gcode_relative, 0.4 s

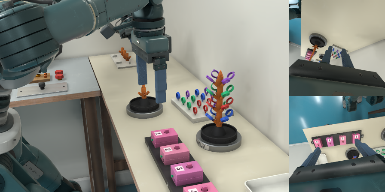R 315 -362 227, 0 0 -100, 0 100 0, 110. L 477 204 149, 15 -51 -85, 95 32 -2, 30. Base. Camera 73 -1092 515, 27 89 -37, 95 -31 -5

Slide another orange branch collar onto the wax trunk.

T2 G91 G1 X18.0 Y94.0 Z-3.3 A1.7 B-0.3 C15.7 S30.2
